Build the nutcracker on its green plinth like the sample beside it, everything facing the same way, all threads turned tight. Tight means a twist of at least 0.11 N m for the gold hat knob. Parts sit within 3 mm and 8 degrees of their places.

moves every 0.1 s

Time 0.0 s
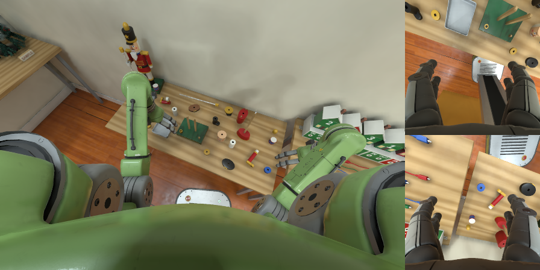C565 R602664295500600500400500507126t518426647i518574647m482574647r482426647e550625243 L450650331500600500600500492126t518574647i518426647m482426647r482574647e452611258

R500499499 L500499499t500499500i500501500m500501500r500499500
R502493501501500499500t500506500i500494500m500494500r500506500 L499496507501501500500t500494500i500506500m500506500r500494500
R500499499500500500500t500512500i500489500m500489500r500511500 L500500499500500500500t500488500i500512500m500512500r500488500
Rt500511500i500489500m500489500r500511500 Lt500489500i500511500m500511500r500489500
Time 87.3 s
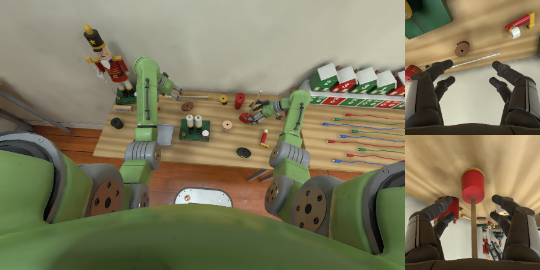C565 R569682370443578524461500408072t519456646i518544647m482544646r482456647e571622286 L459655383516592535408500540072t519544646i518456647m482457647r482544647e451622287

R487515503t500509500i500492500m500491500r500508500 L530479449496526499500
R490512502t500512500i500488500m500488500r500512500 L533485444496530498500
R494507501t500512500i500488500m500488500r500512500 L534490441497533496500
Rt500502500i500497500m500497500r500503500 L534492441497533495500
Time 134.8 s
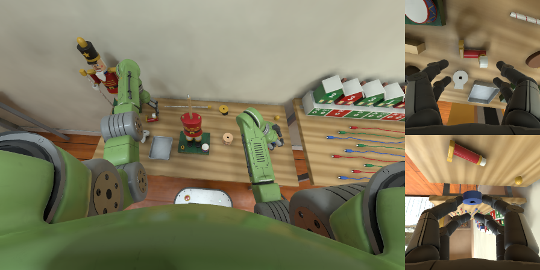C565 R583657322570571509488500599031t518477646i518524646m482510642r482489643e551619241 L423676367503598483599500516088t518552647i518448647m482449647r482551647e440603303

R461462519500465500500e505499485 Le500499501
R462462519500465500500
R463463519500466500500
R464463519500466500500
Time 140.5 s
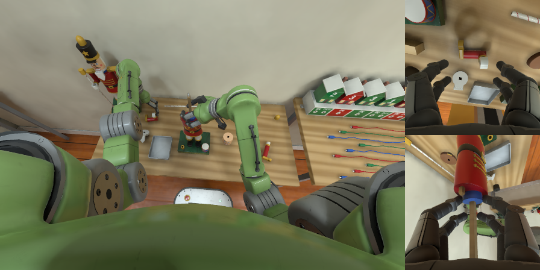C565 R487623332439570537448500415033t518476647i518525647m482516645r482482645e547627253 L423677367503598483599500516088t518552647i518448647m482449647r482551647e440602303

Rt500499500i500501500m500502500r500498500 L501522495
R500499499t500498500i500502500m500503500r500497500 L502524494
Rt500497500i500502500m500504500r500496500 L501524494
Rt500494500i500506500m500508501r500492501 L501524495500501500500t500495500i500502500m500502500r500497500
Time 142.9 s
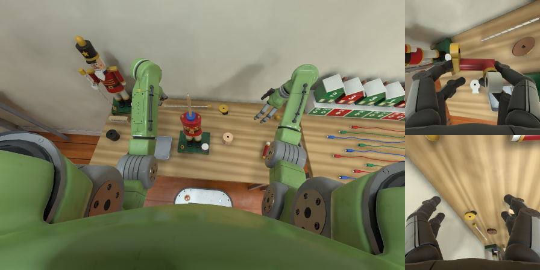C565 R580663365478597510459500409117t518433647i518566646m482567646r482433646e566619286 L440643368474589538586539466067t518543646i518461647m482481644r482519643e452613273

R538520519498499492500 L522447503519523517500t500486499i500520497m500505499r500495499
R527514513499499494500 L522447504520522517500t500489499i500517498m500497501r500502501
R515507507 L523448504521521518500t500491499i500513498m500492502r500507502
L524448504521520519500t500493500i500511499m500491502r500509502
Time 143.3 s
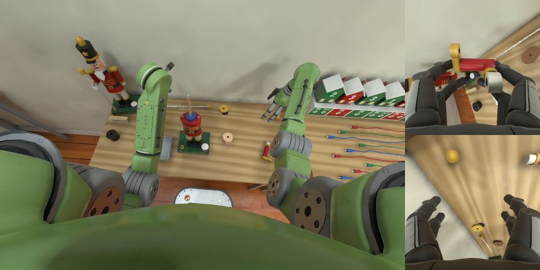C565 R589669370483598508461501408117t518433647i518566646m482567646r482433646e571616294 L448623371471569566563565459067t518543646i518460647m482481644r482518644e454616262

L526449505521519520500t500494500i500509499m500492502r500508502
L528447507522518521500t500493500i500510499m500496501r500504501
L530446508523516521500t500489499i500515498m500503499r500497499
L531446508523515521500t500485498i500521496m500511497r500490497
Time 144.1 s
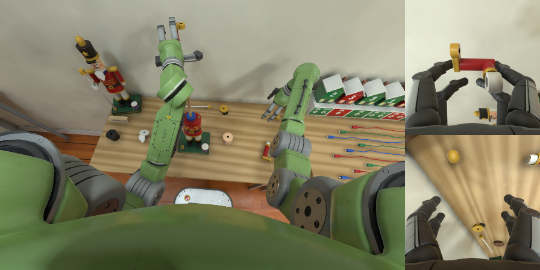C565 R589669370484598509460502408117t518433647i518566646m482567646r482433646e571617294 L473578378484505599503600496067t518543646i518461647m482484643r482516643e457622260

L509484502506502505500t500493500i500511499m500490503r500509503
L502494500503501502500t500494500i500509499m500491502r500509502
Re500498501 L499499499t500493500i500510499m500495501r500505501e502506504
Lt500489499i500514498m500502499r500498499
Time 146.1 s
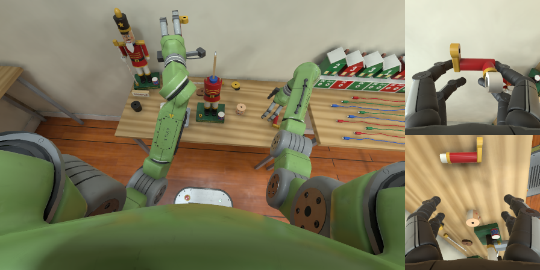C565 R590668371484598509460502408117t518433647i518566646m482567646r482433646e572616295 L475575379485500599500600500067t518544647i518461647m482479644r482521645e459623264

Li500510499m500494502
Lt500490499i500513498m500499500r500501500
Lt500486499i500519497m500507498r500493498
Lt500484498i500522496m500511497r500490497
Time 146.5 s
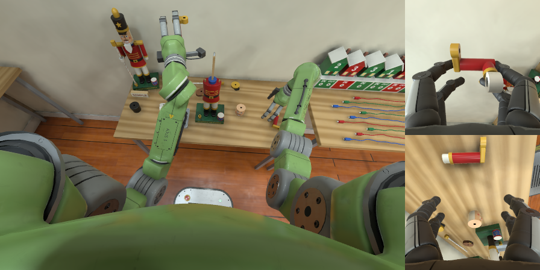C565 R589668370484598508460501408117t518433647i518566646m482567646r482433646e570616293 L475575378485500599500600500067t518543647i518461647m482479644r482521644e458623262

Lm500508498
Lt500486499i500519497m500502500r500498500
Lt500490499i500515498m500495501r500505502
Lt500492499i500512498m500492502r500508502
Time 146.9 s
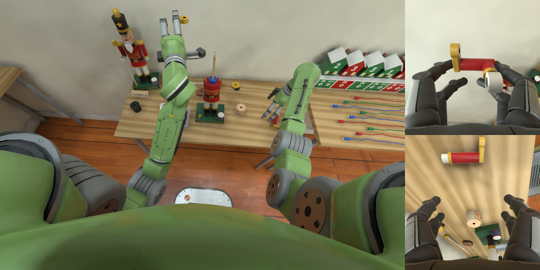C565 R589668370484598508460502408117t518433647i518566646m482567646r482433646e571616294 L475575379485500599500600500067t518543647i518461647m482481644r482518644e458623263

Lt500493500i500510499m500491502r500509502
R499503498e500504500 L499503497t500493500i500509499m500493502e500504500
R499511498e500512501 L499511497t500491499i500513498m500499500r500501500e500512501
R499520499e500519501 L499520499t500487499i500518497m500507498r500493498e500520501
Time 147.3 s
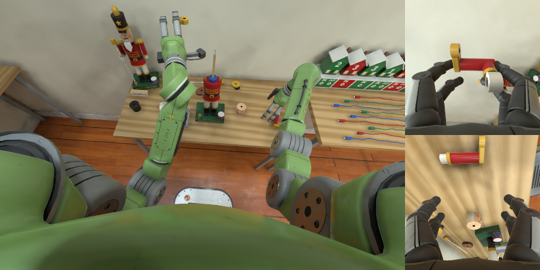C565 R589669370484598509460502408117t518433647i518566646m482567646r482433646e571615294 L475575379485500599500600500067t518544647i518461647m482475645r482524645e458622263

R500524500e500522501 L499524500t500483498i500523496m500512497r500488497e500523500
R500523500e500523501 L499524500e500523500
R499519499e500522501 L499520499t500486498i500520496m500503499r500497499e501522502
R499511499e500515501 L499511498t500489499i500516498m500495501r500505502e501515503
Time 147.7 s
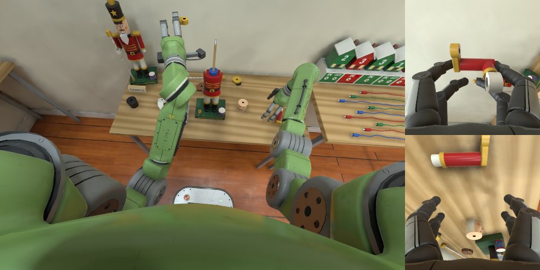C565 R589669370484598508460501408117t518433647i518566646m482567646r482433646e571616293 L474576379485500599500600500066t518543647i518461646m482485643r482514643e458623262

Lt500492499i500512498m500491502r500509502
Lt500493500i500510499m500490503r500510503
Lt500494500i500509499m500492502r500508502
Lt500491499i500512498m500499500r500501500
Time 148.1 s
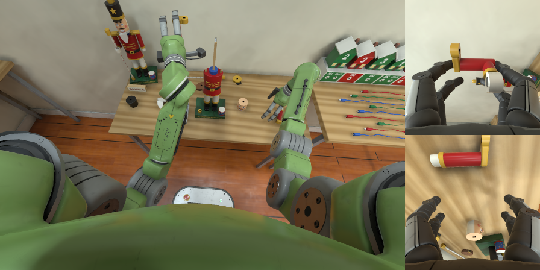C565 R589668370484598509460502408117t518433647i518566646m482567646r482433646e571616294 L475575379485500599500600500068t518544647i518460646m482474646r482525646e458623263

Lt500487499i500517497m500506498r500494498
R506497498 L502505499t500484498i500522496m500512496r500488496
R517494497 L507514498m500509497r500491497
R531492496 L513527498t500486499i500520497m500503500r500497500
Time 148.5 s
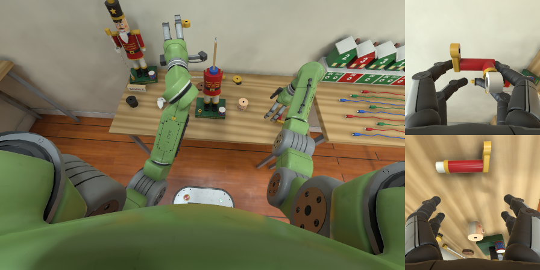C565 R594667370484598509460502408117t518433647i518566646m482567646r482433646e572615294 L477579379485500599500600500067t518543646i518461646m482484642r482515642e458624262

R542493495 L519538498t500488499i500517498m500496502r500504502
R539499496 L524547498t500491499i500513498m500493502r500507502
R523510498 L527552497t500493500i500511499m500492502r500508502
R508514500 L525553497500501500500t500494500i500509499m500492502r500508502
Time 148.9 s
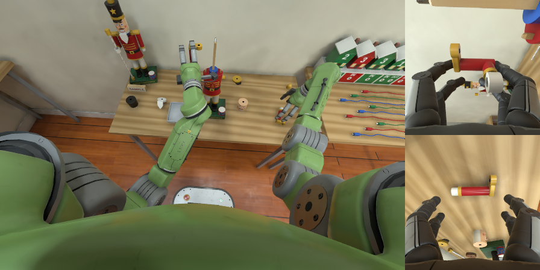C565 R607669369483598508460501408117t518433647i518566646m482567646r482433646e579612296 L487599378485500599500600500067t518544647i518461646m482477645r482522645e456629258

R500508500500500499500 L520550497t500492500i500511499m500497501r500504501
L514542498t500488499i500515498m500504499r500497499
L508531498t500484498i500521496m500510497r500490497
L503519499i500522496m500510497r500489497
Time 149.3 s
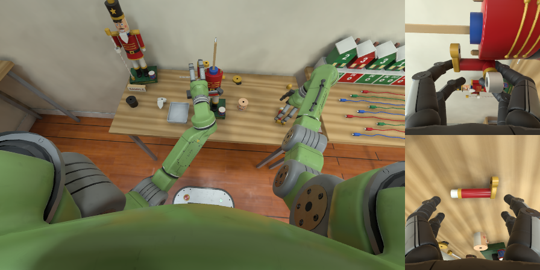C565 R607670369484598508460501408117t518433647i518566646m482567646r482433646e580612296 L492615377485500599500600500067t518543647i518461646m482481644r482519644e456634256

R500499499 L500508499t500486499i500521497m500505499r500494499
Lt500488499i500517498m500498501r500502501
Lt500491499i500513498m500493502r500507502
Lt500493500i500511499m500491502r500509502
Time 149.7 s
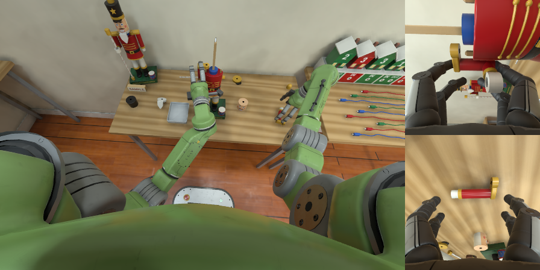C565 R607670369484598508460501408117t518433647i518566646m482567646r482433646e580612296 L492616378486500599500600500067t518543647i518460646m482480644r482520644e456634256

Lt500494500i500509499m500492502r500508502
Lm500495501r500505501
R497498499 L497499499t500489499i500514498m500502499r500498499
Lt500485498i500520496m500510497r500490497
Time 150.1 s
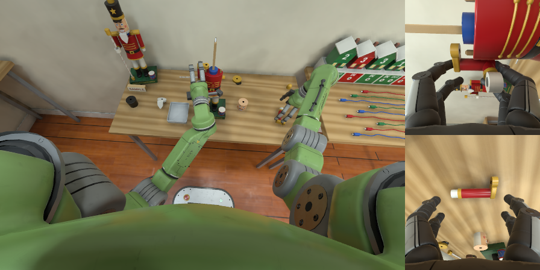C565 R607670369484598508460501408117t518433647i518566646m482567646r482433646e580612296 L492616378486500599500600500067t518544647i518461646m482476645r482524645e456634256

Lt500483498i500523495m500512496r500488496
Lt500484498i500522496m500508498r500493498
Lt500487499i500518498m500499501r500501501
Lt500491500i500513499m500492503r500508503
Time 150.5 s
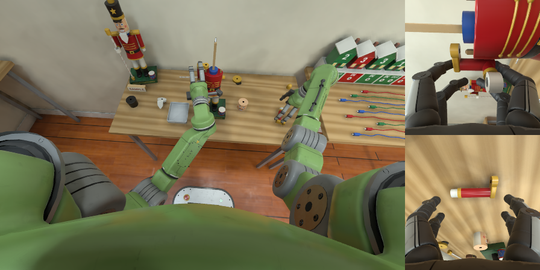C565 R607670369484598508460501408117t518433647i518566646m482567646r482433646e579612296 L492616378486500599500600500067t518543647i518461646m482483643r482516643e456634255

L498501499500501500500t500493500i500510499m500490503r500510503
L497504499500502501500t500494500i500509499m500491502r500509502
L497505499500502501500t500493500i500510499m500496501r500504501
L498504499t500490499i500515498m500503499r500497499
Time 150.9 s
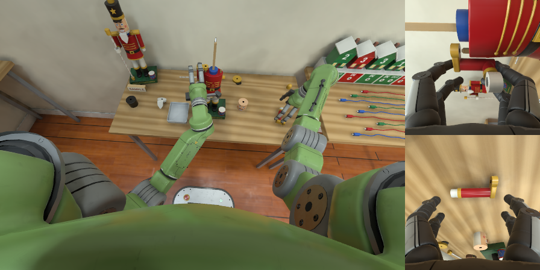C565 R607670369484598508460501408117t518433647i518566646m482567646r482433646e580612296 L491618378488500599499600500068t518544647i518460647m482474646r482525646e455634254

L499503499t500485498i500520496m500510497r500490497
L500504499t500483498i500523496m500511497r500488497
L500505499t500485498i500521496m500506498r500494498
L499505499t500488499i500517497m500498500r500502500
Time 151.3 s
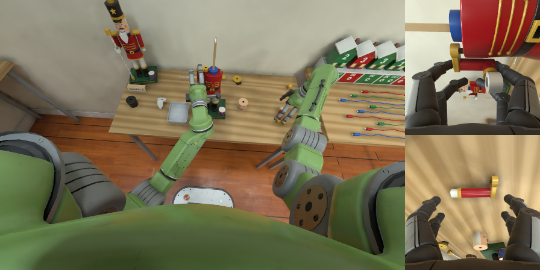C565 R607670369484598508460501408117t518433647i518566646m482567646r482433646e579612296 L492620378488500599499600500067t518543647i518461646m482484643r482515643e454635254

L499504499t500491499i500513498m500493502r500507502
L499503499t500493500i500511499m500491503r500509503
L499503499t500494500i500510499m500492502r500508502
L499503499t500492500i500511499m500497501r500503501
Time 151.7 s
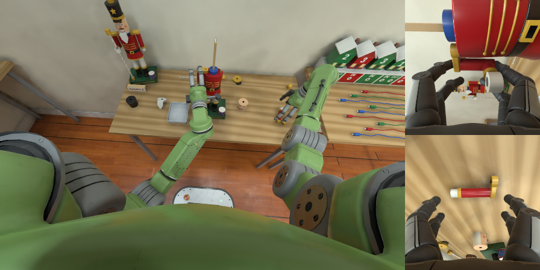C565 R607670369484598508460501408117t518433647i518566646m482567646r482433646e579612296 L492622378488500599499600500068t518544647i518460647m482475646r482524646e454635254

Lt500489499i500515498m500503499r500498499
Lt500485498i500520496m500509497r500491497
Li500521496m500509497r500491497
Lt500487499i500519497m500504499r500495499
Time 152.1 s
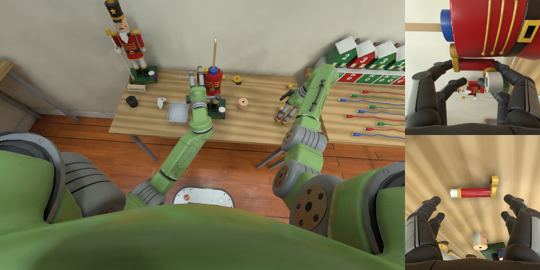C565 R607670369484598508460501408117t518433647i518566646m482567646r482433646e579612296 L492622378488500599499600500067t518543647i518460646m482482643r482518643e454635254

Lt500490499i500515498m500499500r500501500
R498504499 Lt500496500i500507500
R497511499 L499499499t500501500i500499500
R496516500 Lt500501500m500498500r500502500
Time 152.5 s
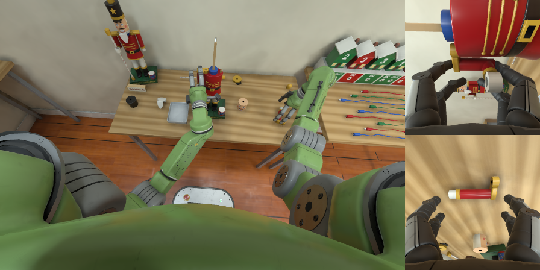C565 R606673369484598508460501408117t518433647i518566646m482567646r482433646e579613296 L492622378488500599499600500070t518544647i518459647m482481643r482518643e454635254

R496518501500500500500t500502500i500498500m500498500r500502500 Lt500502500i500499500m500498500r500502500
R495516500t500508500i500492500m500492500r500508500 Lt500502500i500498500m500497500r500503500
R496512499t500512500i500487500m500488500r500513500 Lt500504500i500496500m500494501r500506501
R497507499t500510500i500488500m500488500r500512500 Lt500509500i500490500m500481502r500519502
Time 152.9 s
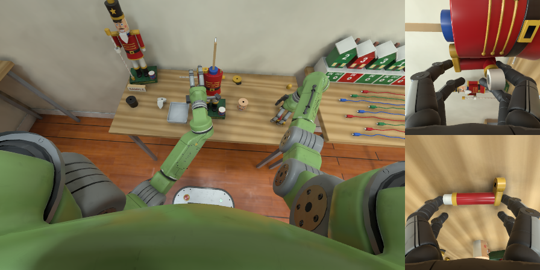C565 R605679369484598508461501408102t518440647i518559646m482560647r482441646e579615296 L492622378488500599499600500074t518547647i518457647m482478644r482522644e454635254

Rt500507500i500494500m500495500r500505500 L498499498t500501500i500499500m500484503r500516503
Rt500493500i500500501m500495500r500504500 L496499490499501501500t500497500i500503500m500486502r500514502
Rt500499501i500491501m500493501r500507501 L493499481498501502500t500494500i500506500r500507501
Rt500507501i500482501m500485500r500516500 L479499490492503509500t500495500m500496500r500505500
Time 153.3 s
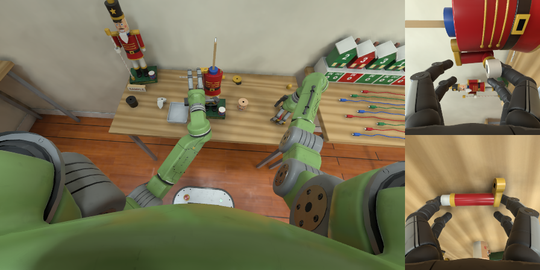C565 R605680369484598508460501408099t518439647i518554647m482550647r482450647e578615296 L490622373489503599496600497074t518547647i518457647m482460647r482540647e452635250

Rt500518501i500472499m500476499r500525499 L463498509485505517500t500495500
Rr500520498 L455498521481508522500
R499498500t500519500i500473498m500487498r500513498 L456499525480510525500
R498490500500501500500t500514500i500479499m500501500r500499500 L460504523480513525500
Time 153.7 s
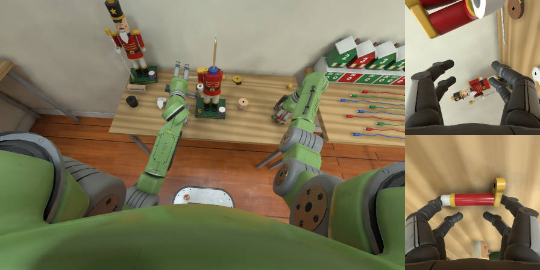C565 R605680369484598508460501408096t518441647i518554647m482528645r482472645e579615296 L472622382496527596463589473069t518543647i518458647m482459646r482542646e452628250

R496479500501504500500t500511500i500483500m500508501r500492501 L463509520480515524500
R490471501505512500500t500509501i500485500m500511501r500489501 L466514515481518524500
R482468502508521500500t500507501i500487500m500509501r500491501 L469517511482519523500
R475470503510527502500t500506501i500488500m500507500r500493500 L472521508482521521500
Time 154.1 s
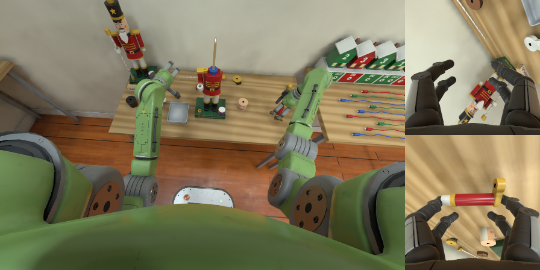C565 R600668371487597519442508419097t518441646i518555646m482539647r482462646e575617291 L459630388506552585430562466069t518543647i518458647m482459646r482542646e452622260

R472472504511530504500i500489500m500505500r500495500 L474523507482522520500
R471475505512531506500t500506501i500490500m500504500r500496500 L476525505483523519500
R471477505512530507500m500503500r500497500 L477526504484525519500
R472479505513529508500t500505501 L478526504485526517500
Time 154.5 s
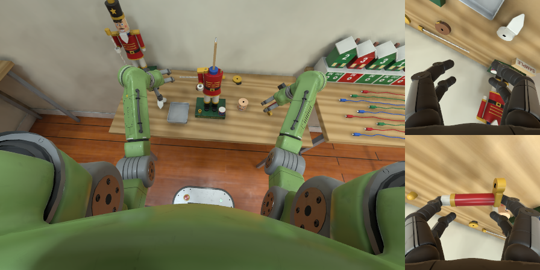C565 R588658373493591540412513454098t518440646i518555646m482544647r482457646e566623281 L449641390515574566407533484069t518543647i518458647m482458646r482542646e449617273

R473480504513529510500i500491501m500502500r500498500 L477526504485527515500
R473480504514528512500 L477527504486528513500
R474480504514527513500 L478529504486529512500
R475481504515526514500m500501500 L481530505487528510500
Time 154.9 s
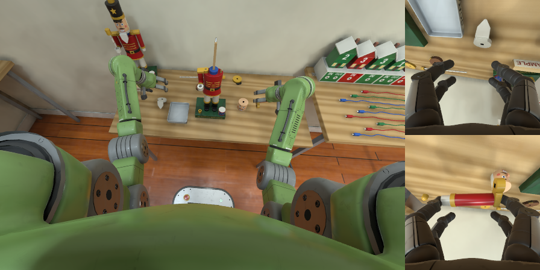C565 R578649376499580560400502495098t518440646i518555646m482545647r482456646e559627271 L440654391522588541403516519069t518543647i518458647m482459646r482542646e444612289

R475482503515525515500 L484530506488527508500
R475482503516524516500r500499500 L491527506492521505500
R474481502517523517500 L497523505495514503500
R475482500517522518500 L501514502
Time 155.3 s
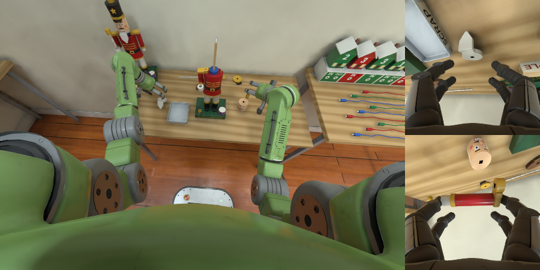C565 R567641377505565576406477527098t518440646i518555646m482545647r482455646e554631261 L437666393526594524411514543069t518543647i518458647m482459646r482542646e439608302

R475482500517520520500e492510481 L502504500500502501500e500499503
R475482499518519521500 L501500499
R474482499519518521500
R473482499519516522500
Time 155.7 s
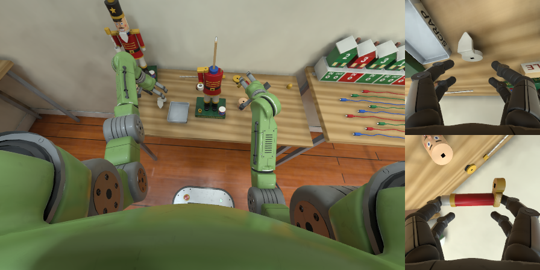C565 R556633378511546588428443539098t518440646i518555646m482545647r482455646e551633253 L437665393526594524411513543069t518543647i518458647m482458646r482542646e439607303

R473482498519515523500
R473482497520514524500
R472481496520512524500
R471481496521510524500
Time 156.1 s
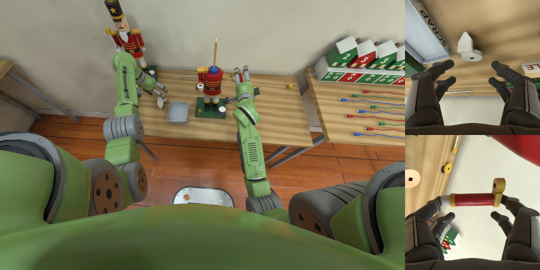C565 R545624377516526595460413530098t518440646i518555646m482545647r482455646e550636247 L437665393526594524411513543069t518543647i518458647m482459646r482542646e439607303

R470480496521509524500
R470482496520507524500
R470484496519505523500
R476495496515503517500
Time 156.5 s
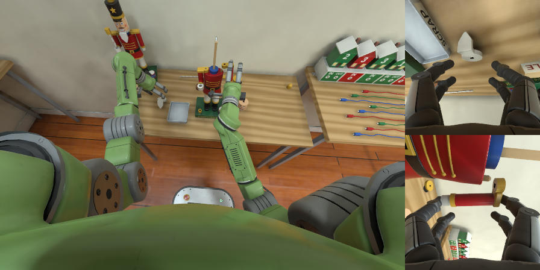C565 R532617376520505598493400506098t518440646i518555646m482545647r482455646e549638247 L437665393526594524411513543069t518543647i518458647m482458646r482542646e440607303

R485506497510502511500
R494508498505501505500
R499504499502500502500
hold
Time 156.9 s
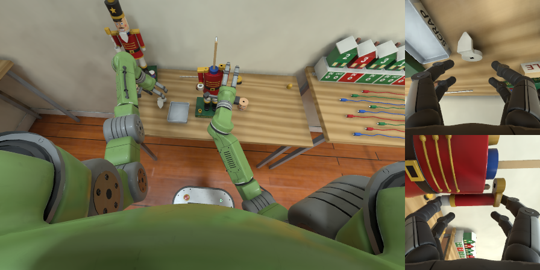C565 R529620376521500598500400500098t518440646i518555646m482545647r482455646e549640247 L437665393526594524411513543069t518543647i518458647m482459646r482542646e439607303

R501499499
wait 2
R502499499 L501499499
R503500499 L502499499
hold
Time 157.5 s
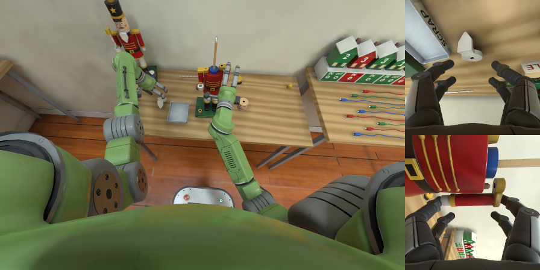C565 R530620376521500598500400500098t518440646i518555646m482545647r482455646e549640247 L438665393526594524411513543069t518543647i518458647m482459646r482542646e440607303

hold
hold
R501500500500501500500
R501502501
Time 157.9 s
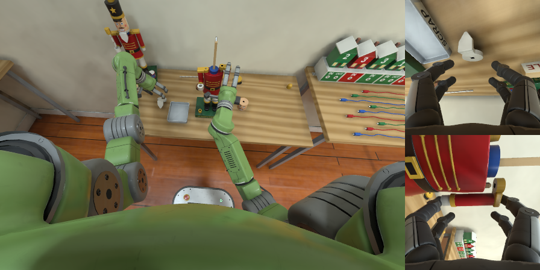C565 R530620376522500598500400500098t518440646i518555646m482545647r482455646e549640247 L438665393526594524411513543069t518543647i518458647m482459646r482542646e440607303

R501503500
R501504499
R501504499
R501504499 L501499499
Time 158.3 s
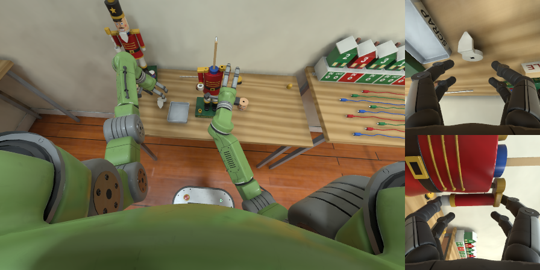C565 R530622376522500598500400500098t518440646i518555646m482545647r482455646e549640247 L438665393526594524411513543069t518543647i518458647m482459646r482542646e440607303

R501504499
R501505499
R500504499
R500504499
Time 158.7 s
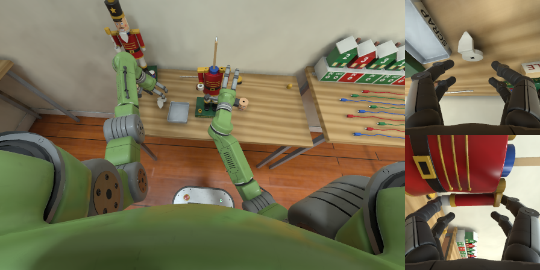C565 R530624376522500598500400500098t518440646i518555646m482545647r482455646e549640247 L438666393526594524411513543069t518543647i518458647m482459646r482542646e440607303

R501503499
R501502499
hold
hold
hold
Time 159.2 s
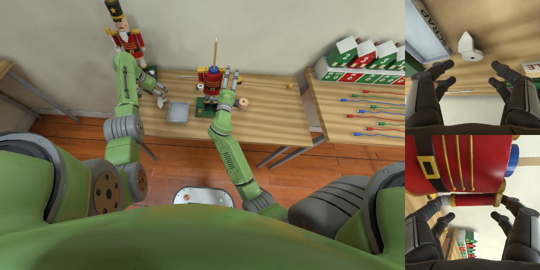C565 R530625376522500598500400500098t518440646i518555646m482545647r482455646e549640247 L438665393526594524411513543069t518543647i518458647m482459646r482542646e440607303

Rt500504500i500494500 L503507501
R501499499t500501500i500498500 L505514503
Rt500499500i500501500 L506520505499500500500
Rt500498500i500501500m500502500r500498500 L506520506t500497500i500503500m500503500r500497500
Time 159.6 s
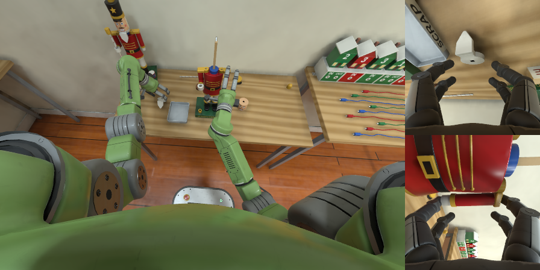C565 R530625376522500598500400500101t518439646i518556646m482545647r482455646e549640247 L439672395526594523411514543069t518542647i518458647m482459646r482542646e440608305

Rt500498500i500502500m500503500r500497500 L506518504t500492500i500508500m500508500r500492500
Rt500498500i500502500m500504500r500496500 L505513502t500488500i500512500m500512500r500488500
Rt500496500i500505500m500508500r500492500 L503506501t500489500i500512500m500511500r500489500
R500499497t500494500i500510500m500515500r500484500 L501502499t500496499i500506499m500506499r500494499
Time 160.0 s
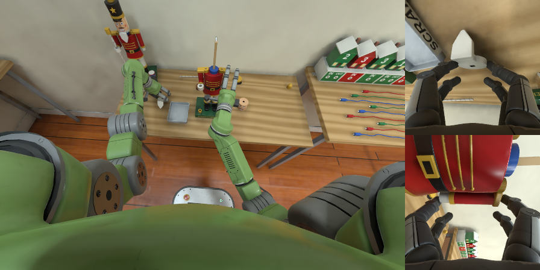C565 R530625376522500598500400500108t518435646i518560646m482552647r482449647e549640247 L441677397526594523411514543048t518532647i518467647m482470646r482530646e440609307

R498499488t500497500i500507500 Lt500494498i500510497m500509498r500491498
R497501477499500499500t500511501i500495501m500496500r500505500 Lt500491497i500514496m500511497r500489497
R504507471494500494500t500520501i500487501m500489500r500511500 Li500513497
R513512472488500487500t500518500i500488500r500511500 Lt500489498i500515497m500508499r500492499
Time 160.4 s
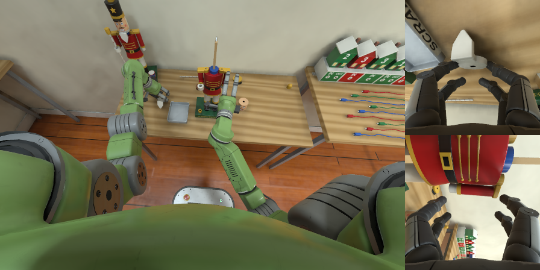C565 R531627367522505597494400506092t518448647i518556647m482552647r482449647e552640241 L441677396526594523411514543047t518531646i518469646m482480644r482520644e441609307

R522516481482499481500t500509500i500489500m500490500r500510500 Lm500504500r500496500
R527519492479498478500t500502500i500489500m500496500r500505500 L501497499
R528518500478496478500t500501500i500496500m500496500r500505500 L502487500
R526517504478494478500t500504500i500496500m500497500 L504475499501500500500
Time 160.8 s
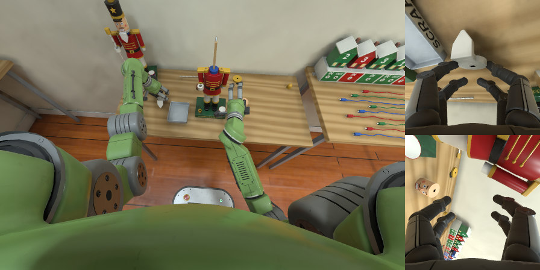C565 R541635365523526594464413533076t518453647i518546647m482546647r482455647e554638235 L441674397526594524411514543046t518531646i518468646m482483644r482517644e441608306

R524516505478493478500t500497500i500496500m500495500r500505500 L511462496503500500500t500491498i500514497m500499500r500501500
R523516505478491479500t500502500i500489499m500489499r500511499 L518452493504500499500i500513498m500498501r500502501
R521515505478490480500i500498500m500499500r500500499 L526447491505500498500t500492499i500512498m500497501r500503501
R520515506478488480500t500504500i500497500m500498500r500501500 L531445490506500498500
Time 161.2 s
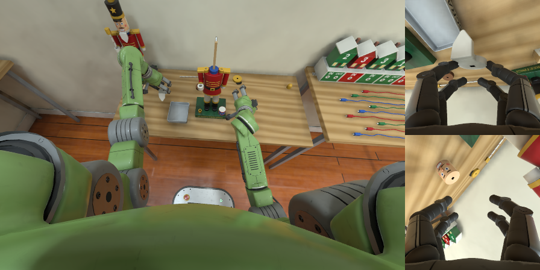C565 R551643367522548585435442549068t518455647i518540647m482539647r482461646e551636240 L449654394527592530411512543047t518531647i518468647m482481645r482519644e444606301

R517517509478487481500i500504500m500505500r500495501 L533446489507501498500
R513519511478486482500 L534446489507501497500
R507520513478484483500r500497500 L533446489507501497500i500511498m500499500r500501500
R503520515479483484500 L533445488508500497500t500493498
